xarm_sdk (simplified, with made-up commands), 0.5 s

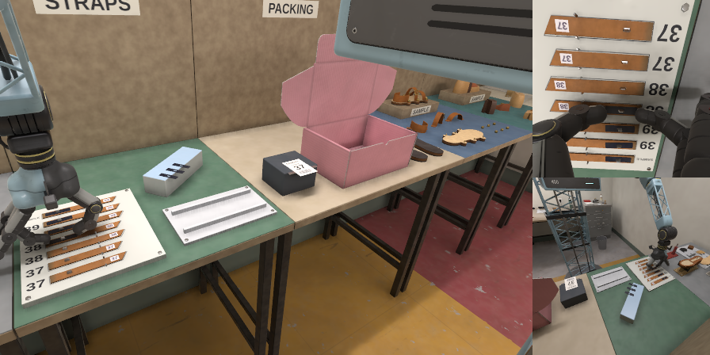R 697 386 22, -1 -1 -100, 13 99 -1, 41, tips 0 -33 158, 30 122 159, 0 31 160, -30 125 157. Base. Camera 12 442 496, 64 -60 -49, -66 -75 5
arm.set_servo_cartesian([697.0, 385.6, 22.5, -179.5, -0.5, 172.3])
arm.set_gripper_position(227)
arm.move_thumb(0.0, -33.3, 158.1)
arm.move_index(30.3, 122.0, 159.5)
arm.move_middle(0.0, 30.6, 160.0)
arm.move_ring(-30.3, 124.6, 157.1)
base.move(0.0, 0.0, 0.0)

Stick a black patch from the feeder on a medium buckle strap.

arm.set_servo_cartesian([696.9, 386.5, 12.7, -179.6, -0.4, 172.3])
arm.set_gripper_position(167)
arm.move_thumb(0.0, -29.3, 157.1)
arm.move_index(30.3, 124.7, 156.7)
arm.move_middle(0.0, 25.1, 159.8)
arm.move_ring(-30.3, 124.2, 156.5)
